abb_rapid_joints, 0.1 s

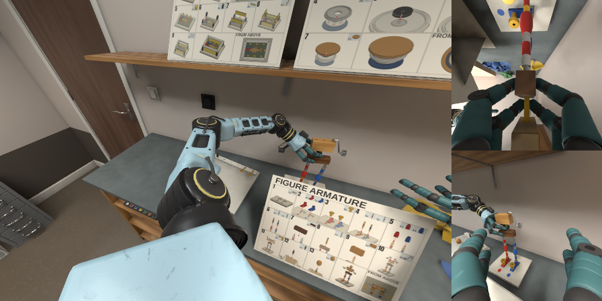R joints 68 -1 -53 42 -55 45 -167, 643 164 337, 21 97 -8, 98 -21 0, 112, tips 19 -66 131, 19 66 131, -19 66 131, -19 -66 131. L joints 52 78 -58 75 -42 48 20, 589 434 235, 66 -55 -52, 64 77 0, 17, tips 19 16 130, 19 -17 131, -19 -8 131, -19 9 130. Torso joints 800. Base. Head 72 38. Camera 81 85 652, 23 75 -62, 95 -30 0
T_ROB_R: MoveAbsJ [68.3,-1.4,-53.2,42.4,-54.7,45.1,-166.5], vmax, fine, tool0;
T_ROB_R: g_MoveTo 111.7;
T_ROB_R: Set_thumb [18.6,-66.0,131.1];
T_ROB_R: Set_index [18.6,65.9,131.1];
T_ROB_R: Set_middle [-18.6,65.8,131.2];
T_ROB_R: Set_ring [-18.6,-65.9,131.1];
T_ROB_L: MoveAbsJ [52.4,78.1,-58.3,74.9,-41.6,48.1,19.9], vmax, fine, tool0;
T_ROB_L: g_MoveTo 17.3;
T_ROB_L: Set_thumb [19.0,16.1,130.2];
T_ROB_L: Set_index [18.6,-17.3,130.6];
T_ROB_L: Set_middle [-18.6,-8.3,131.1];
T_ROB_L: Set_ring [-18.6,9.2,130.5];
Set_torso [799.6];
Set_base [0.0,0.0,0.0];
Set_head [72.4,38.3];

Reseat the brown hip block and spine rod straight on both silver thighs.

T_ROB_R: MoveAbsJ [68.3,-1.3,-53.2,42.6,-54.7,45.0,-166.4], vmax, fine, tool0;
T_ROB_R: Set_thumb [18.6,-65.8,131.2];
T_ROB_R: Set_index [18.6,65.7,131.2];
T_ROB_R: Set_middle [-18.6,65.7,131.2];
T_ROB_R: Set_ring [-18.6,-65.7,131.2];
T_ROB_L: MoveAbsJ [54.0,77.4,-58.7,74.8,-44.4,48.8,22.4], vmax, fine, tool0;
T_ROB_L: g_MoveTo 2.3;
T_ROB_L: Set_thumb [18.8,-5.7,119.4];
T_ROB_L: Set_index [18.6,15.4,111.8];
T_ROB_L: Set_middle [-18.6,25.3,107.3];
T_ROB_L: Set_ring [-18.6,-22.8,108.3];
Set_base [0.0,-0.2,0.0];
